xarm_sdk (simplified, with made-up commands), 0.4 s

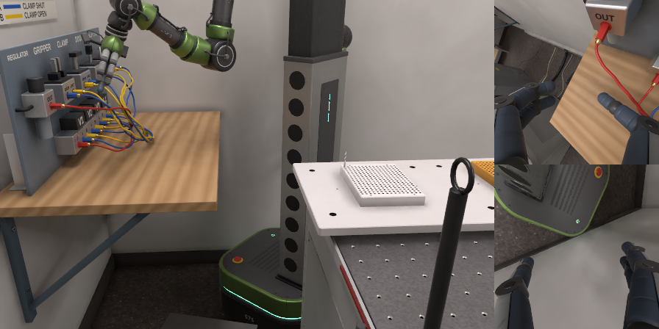R 5 -217 624, 37 16 -92, 78 48 40, 126, tips 0 -75 146, 12 74 147, -12 74 147. L 151 688 1126, -23 56 -80, 81 -34 -47, 60, tips 0 39 140, 12 -37 140, -12 -38 140. Base. Camera -884 1323 1346, 59 -72 -37, -77 -63 -1
right.set_servo_cartesian([5.0, -217.0, 623.8, 156.5, 3.0, 120.3])
right.set_gripper_position(850)
right.move_thumb(0.0, -74.9, 145.6)
right.move_index(11.5, 73.7, 146.7)
right.move_middle(-11.5, 73.7, 146.7)
left.set_servo_cartesian([151.5, 687.7, 1126.0, -149.4, -22.3, 54.8])
left.set_gripper_position(404)
left.move_thumb(0.0, 39.4, 139.7)
left.move_index(11.5, -37.5, 140.1)
left.move_middle(-11.5, -37.8, 140.0)
base.move(0.0, 0.0, 0.0)

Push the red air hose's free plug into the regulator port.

right.set_servo_cartesian([5.0, -217.1, 623.8, 156.5, 2.9, 120.3])
right.move_thumb(0.0, -74.8, 145.6)
right.move_index(11.5, 73.6, 146.8)
right.move_middle(-11.5, 73.6, 146.8)
left.set_servo_cartesian([126.9, 654.9, 1137.8, -149.8, -25.5, 59.5])
left.set_gripper_position(444)
left.move_thumb(0.0, 42.4, 141.6)
left.move_index(11.5, -41.2, 142.7)
left.move_middle(-11.5, -40.2, 142.3)
base.move(-0.1, -0.2, 0.0)
